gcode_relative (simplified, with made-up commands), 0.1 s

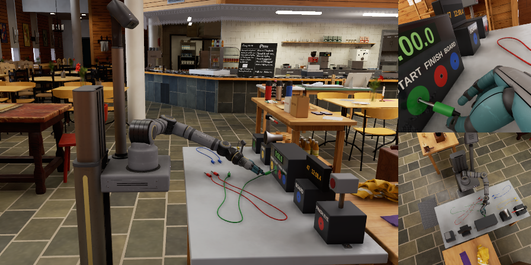R 608 68 35, 86 1 -50, 0 -100 0, 10, tips 13 23 105, 13 56 106, 5 36 62. Base. Camera 207 -1450 588, 6 97 -23, 100 -6 2

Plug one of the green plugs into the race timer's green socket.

G91 G1 X2.2 Y-0.7 Z-4.1 A0.0 B0.0 C0.0 S8.2
M100 (thumb) 0.0 2.4 0.0
M100 (index) 0.3 -3.7 -0.2
